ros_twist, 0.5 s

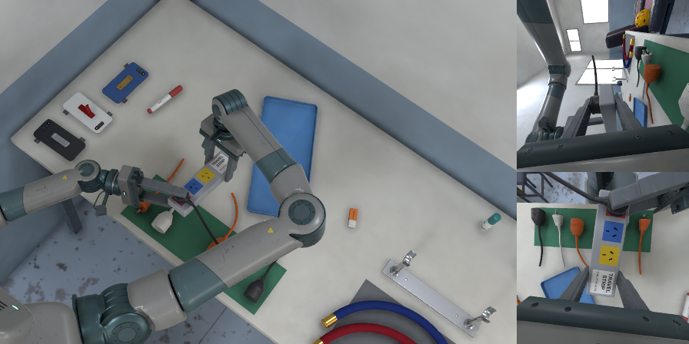R 450 -561 151, -17 9 -98, 83 54 -10, 62. L 378 -443 172, -50 -86 9, -16 -1 -99, 52. Camera -221 -284 1699, 37 -22 -90, -28 -95 12

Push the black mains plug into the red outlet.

right_twist: {linear: {x: 0.000, y: 0.000, z: 0.000}, angular: {x: 0.00, y: 0.00, z: 0.00}}
right_gripper: {position: 0.052}
left_twist: {linear: {x: 0.000, y: 0.000, z: 0.000}, angular: {x: 0.01, y: 0.00, z: 0.01}}
left_gripper: {position: 0.085}
